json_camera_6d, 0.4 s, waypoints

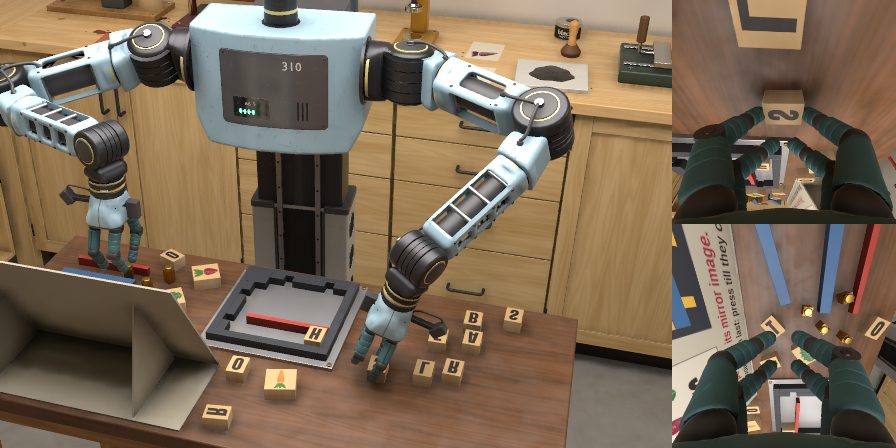R -379 60 1579, 0 86 51, 28 -49 82, 15, tips 19 -16 131, 19 16 131, -19 16 131, -19 -16 131. L 53 221 1495, -33 77 55, -23 50 -83, 35, tips 19 25 131, 19 -26 131, -19 -12 128, -19 12 128. Base. Camera 991, 0 -86 -51
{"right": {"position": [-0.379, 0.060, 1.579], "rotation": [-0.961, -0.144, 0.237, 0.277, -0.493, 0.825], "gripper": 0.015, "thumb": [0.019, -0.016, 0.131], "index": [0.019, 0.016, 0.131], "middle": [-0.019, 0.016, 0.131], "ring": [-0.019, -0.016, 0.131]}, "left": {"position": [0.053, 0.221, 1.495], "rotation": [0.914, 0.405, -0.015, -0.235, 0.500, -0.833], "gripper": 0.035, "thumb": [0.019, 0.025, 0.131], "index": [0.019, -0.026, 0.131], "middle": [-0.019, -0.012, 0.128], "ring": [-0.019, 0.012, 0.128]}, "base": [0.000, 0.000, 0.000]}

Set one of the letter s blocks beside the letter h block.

{"right": {"position": [-0.379, 0.060, 1.579], "rotation": [-0.959, -0.151, 0.239, 0.283, -0.493, 0.823], "gripper": 0.015, "thumb": [0.019, -0.016, 0.131], "index": [0.019, 0.016, 0.131], "middle": [-0.019, 0.016, 0.131], "ring": [-0.019, -0.015, 0.131]}, "left": {"position": [0.042, 0.179, 1.477], "rotation": [0.917, 0.400, -0.002, -0.221, 0.505, -0.835], "gripper": 0.020, "thumb": [0.019, 0.021, 0.130], "index": [0.019, -0.021, 0.130], "middle": [-0.019, -0.020, 0.130], "ring": [-0.019, 0.020, 0.130]}, "base": [0.001, 0.000, 0.000]}
